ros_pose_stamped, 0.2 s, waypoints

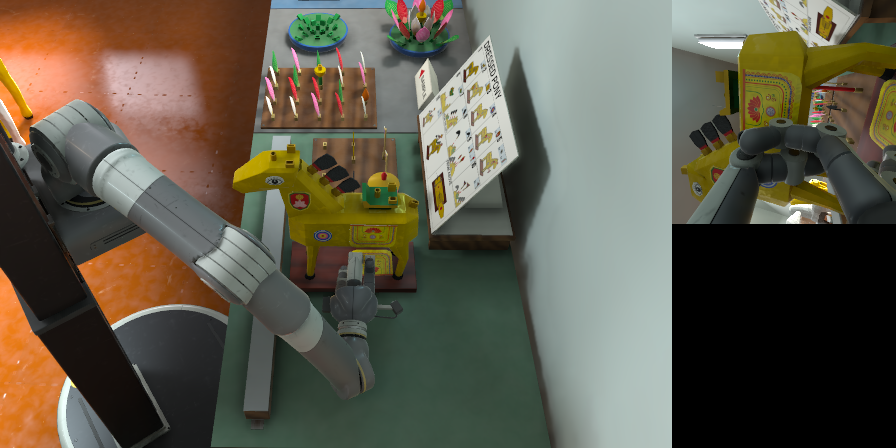R 483 -275 151, 60 76 23, 15 17 -97, 74, tips 0 32 136, 30 -25 119, 0 129 152, -30 122 160. Base. Camera -23 -949 1266, 35 52 -78, 82 -57 -1
pose: {position: {x: 0.4832, y: -0.2747, z: 0.1508}, orientation: {x: -0.588, y: 0.201, z: -0.261, w: 0.738}}
gripper: {position: 0.0743}
thumb: {thumb_x: 0.0000, thumb_y: 0.0318, thumb_z: 0.1357}
index: {index_x: 0.0303, index_y: -0.0254, index_z: 0.1192}
middle: {middle_x: 0.0000, middle_y: 0.1294, middle_z: 0.1520}
ring: {ring_x: -0.0303, ring_y: 0.1215, ring_z: 0.1598}
base: {forward: 0.0000, left: 0.0000, turn_left: 0.000}

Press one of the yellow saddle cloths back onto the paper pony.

pose: {position: {x: 0.4858, y: -0.2701, z: 0.1505}, orientation: {x: -0.572, y: 0.195, z: -0.260, w: 0.753}}
gripper: {position: 0.0584}
thumb: {thumb_x: 0.0000, thumb_y: 0.0319, thumb_z: 0.1361}
index: {index_x: 0.0303, index_y: -0.0253, index_z: 0.1203}
middle: {middle_x: 0.0000, middle_y: 0.1221, middle_z: 0.1592}
ring: {ring_x: -0.0303, ring_y: 0.1270, ring_z: 0.1544}
base: {forward: 0.0000, left: 0.0000, turn_left: 0.001}
